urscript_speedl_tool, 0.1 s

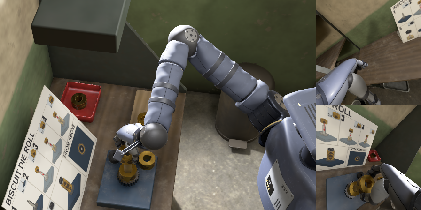R -47 1338 866, 0 100 0, -60 1 80, 48, tips 15 14 125, 24 78 125, 6 76 125, -10 43 56, -22 42 51. L 76 1248 389, 0 100 0, 97 0 24, 96, tips 15 12 123, 21 -106 124, 4 -106 125, -13 -107 122, -28 -104 102. Base. Camera 1520, 3 79 62, 100 -3 0

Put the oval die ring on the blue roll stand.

speedl(in_tool([0.009, 0.000, 0.089, 0.00, 0.00, 0.00]), a=5) # right
rq_move(167) # right
set_thumb([0.000, 0.000, 0.000]) # right
set_index([0.000, 0.000, 0.000]) # right
set_middle([0.000, 0.000, 0.000]) # right
set_ring([0.000, 0.000, 0.000]) # right
set_little([0.000, 0.000, 0.000]) # right
speedl(in_tool([0.000, 0.000, 0.000, 0.00, 0.00, 0.00]), a=5) # left
rq_move(0) # left
set_thumb([0.000, 0.000, 0.000]) # left
set_index([0.000, 0.000, 0.000]) # left
set_middle([0.000, 0.000, 0.000]) # left
set_ring([0.000, 0.000, 0.000]) # left
set_little([0.000, 0.000, 0.000]) # left
set_base([0.000, 0.000, 0.00])
